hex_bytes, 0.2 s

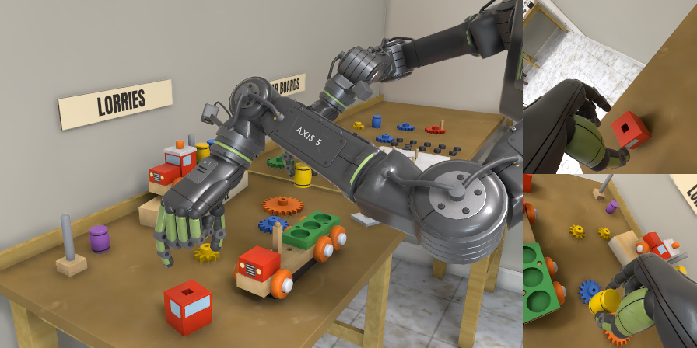R 84 315 911, 1 100 -1, -100 1 -8, 17, tips 15 25 124, 15 69 125, 6 45 62, -10 42 56, -22 41 51. L -95 332 611, 0 100 0, 80 0 60, 40, tips 15 -9 124, 15 -84 126, 7 -44 74, -10 -40 66, -22 -39 60. Base. Camera 1244, 0 34 94, 100 -1 0

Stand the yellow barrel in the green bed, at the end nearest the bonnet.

AB088B7F37FF7F4654FBA8008008008008008008008008008008008008008008007ED7878F58088076F895B800800800800800800800800800800800800800800800800800800
